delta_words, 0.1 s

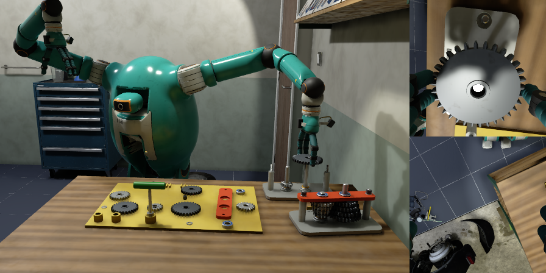R -562 106 1424, 0 100 0, 90 0 -44, 126, tips 0 -75 146, 12 74 147, -12 74 147. L 355 371 1203, 0 100 1, 3 1 -100, 92, tips 0 56 146, 12 -53 146, -12 -53 147. Base. Camera 507, 0 24 97, 100 -1 0

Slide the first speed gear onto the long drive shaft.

R left 1 L down 3 away 1 close 14t500476499i500519500m500519500 B500500500
